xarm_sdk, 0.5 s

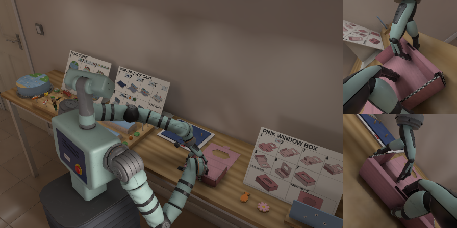R 438 -287 880, 5 1 -100, 97 24 5, 16, tips 12 31 105, 18 60 106, 3 59 106. L 494 -194 879, -12 3 -99, -33 94 7, 81, tips 12 10 103, 17 -89 104, 3 -89 105. Base. Camera -462 -1014 2043, 57 60 -56, 72 -69 -1
right.set_servo_cartesian([437.7, -286.8, 880.2, 177.2, 0.2, 104.1])
right.set_gripper_position(168)
right.move_thumb(12.5, 31.0, 105.3)
right.move_index(17.9, 59.9, 105.7)
right.move_middle(3.1, 59.3, 105.5)
left.set_servo_cartesian([493.6, -193.9, 879.2, 175.9, -5.7, -160.5])
left.set_gripper_position(850)
left.move_thumb(12.5, 10.2, 103.0)
left.move_index(17.4, -89.4, 104.1)
left.move_middle(3.5, -89.2, 105.1)
base.move(0.0, 0.0, 0.0)

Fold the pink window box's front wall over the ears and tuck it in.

right.set_servo_cartesian([438.4, -286.9, 878.1, 177.3, 0.1, 104.1])
right.set_gripper_position(0)
right.move_thumb(14.7, 50.7, 95.9)
right.move_index(17.2, 46.1, 101.5)
right.move_middle(3.8, 50.9, 102.3)
left.set_servo_cartesian([492.0, -191.2, 871.9, 174.1, -6.0, -160.4])
left.move_thumb(12.2, 10.9, 103.1)
left.move_index(17.3, -89.6, 104.4)
left.move_middle(4.0, -84.4, 107.6)
